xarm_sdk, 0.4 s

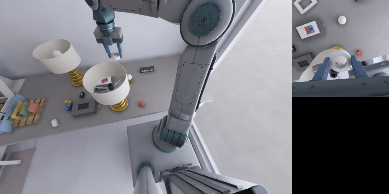R 469 194 336, 0 -1 -100, -22 -98 1, 48. Base. Head -12 59. Camera -10 135 657, 51 -11 -85, -21 -98 0
arm.set_servo_cartesian([468.6, 194.3, 335.8, 179.7, -0.1, -12.5])
arm.set_gripper_position(370)
base.move(0.0, 0.0, 0.0)
head.move(-12.4, 58.7)

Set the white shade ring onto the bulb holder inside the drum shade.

arm.set_servo_cartesian([394.8, 239.5, 353.2, 179.6, 0.1, 28.8])
arm.set_gripper_position(350)
base.move(0.1, 0.0, 0.0)
head.move(-12.5, 58.5)
